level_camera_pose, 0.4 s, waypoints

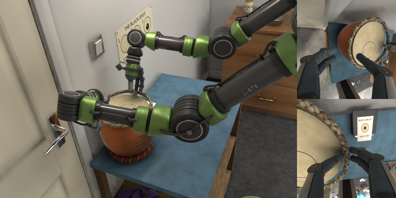R -111 704 1044, 2 100 8, 42 -8 90, 11, tips 0 -14 143, 12 14 145, -12 15 145. L -224 646 801, 4 90 43, 45 -40 80, 46, tips 0 32 145, 12 -31 147, -12 -31 147. Base. Camera 1684, -5 58 81, 100 8 0
R472676511502600508542492590011t500500500i500500500m500500500 L444662450504590543545460580046t500500500i500500500m500500500 B500500500

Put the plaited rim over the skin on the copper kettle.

R472676511502600508542492590030t500490502i500509501m500508501 Lm500501499
